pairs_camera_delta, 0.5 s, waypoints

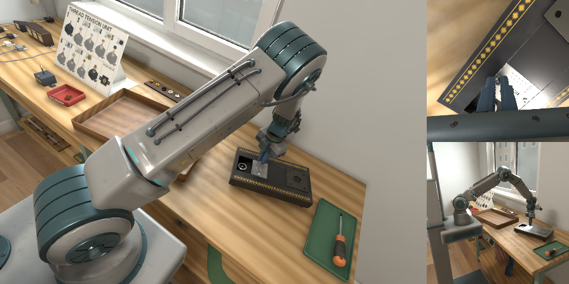R 188 68 837, -18 70 69, 51 67 -54, 7. Base. Camera 662, 18 -70 -69

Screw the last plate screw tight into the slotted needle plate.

position x=-2 y=+5 z=+5 rotation rx=-4.2 ry=+16.1 rz=+15.9 grip=-7 | base forward=+0 left=+0 turn_left=+0.0
